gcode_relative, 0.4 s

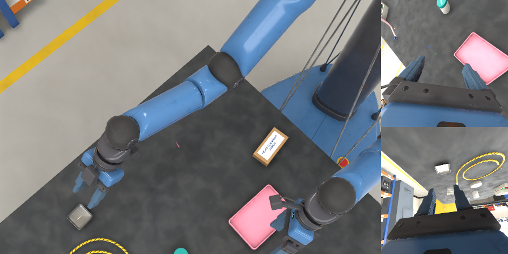R 756 -411 114, 65 -13 -75, 20 98 0, 45. L 602 26 121, 54 -20 -82, -84 -24 -49, 94. Base. Camera 817 -68 1312, -27 -18 -94, -55 83 0

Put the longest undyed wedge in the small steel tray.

M2
